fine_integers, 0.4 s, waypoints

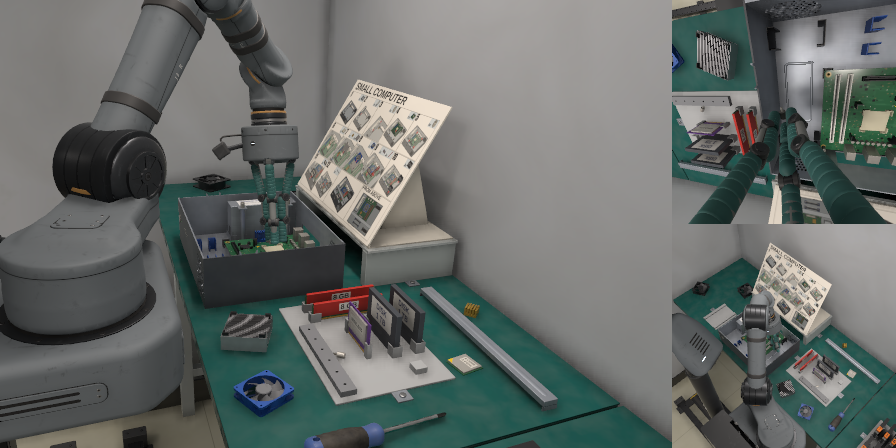R 371 328 109, 0 -24 -97, -62 76 -19, 11. Base. Camera 101 -578 491, 37 86 -35, 93 -38 5
37098,32786,10892,9948,-28768,3479,1138,0,0,0

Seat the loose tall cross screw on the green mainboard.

37216,30871,12807,1180,-30492,6681,922,-2,0,0
